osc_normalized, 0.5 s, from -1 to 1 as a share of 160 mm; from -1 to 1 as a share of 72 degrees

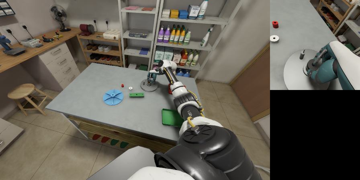R 538 -517 898, 0 29 -96, 100 0 0, 13, tips 17 28 124, 15 66 125, 7 45 63, -10 43 56, -22 42 51. Base. Head -33 45. Camera 72 -49 1460, 57 -38 -72, -54 -84 1

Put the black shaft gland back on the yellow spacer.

[-0.002, 0.002, -0.001, 0.004, -0.001, 0.007, 1.00, -0.018, -0.188, 0.103, -0.037, 0.182, 0.111, 0.000, 0.000, 0.000, 0.000, 0.000, 0.000, 0.000, 0.000, 0.000, 0.000, 0.000, 0.000, 0.000, 0.000]
